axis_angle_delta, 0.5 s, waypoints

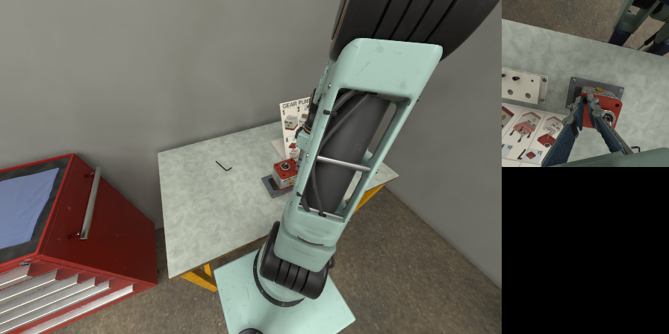R 325 -263 138, 0 0 -100, -46 89 0, 10. Base. Camera -9 105 662, 59 -25 -76, -39 -92 0

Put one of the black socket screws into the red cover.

position: 0.0 -0.1 0.0; rotation: 0.00 0.00 -1.00 34.0; gripper: 2.2
base: 0.0 0.0 0.0
